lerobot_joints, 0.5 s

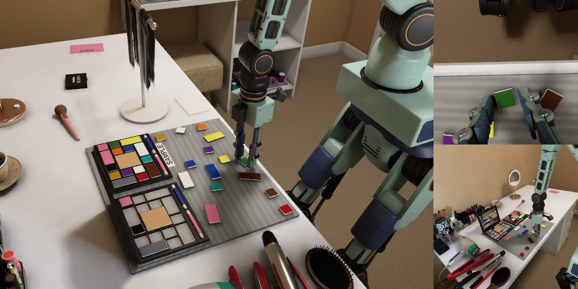R joints 20 39 4 131 -14 10 -17, 361 -99 40, -1 0 -100, -25 97 0, 37. Torso joints 367. Base. Camera 831 635 732, -37 -70 -61, -90 43 5
{"j1.pos": 19.7, "j2.pos": 39.3, "j3.pos": 3.5, "j4.pos": 131.1, "j5.pos": -14.0, "j6.pos": 10.2, "j7.pos": -17.4, "grip.pos": 27, "t1.pos": 367.0, "forward.pos": 0.0, "left.pos": 0.0, "turn_left.pos": 0.0}

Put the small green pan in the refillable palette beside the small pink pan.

{"j1.pos": 18.3, "j2.pos": 40.3, "j3.pos": 2.4, "j4.pos": 130.9, "j5.pos": -14.1, "j6.pos": 9.3, "j7.pos": -16.8, "grip.pos": 27, "t1.pos": 367.0, "forward.pos": -0.2, "left.pos": 0.0, "turn_left.pos": 0.0}
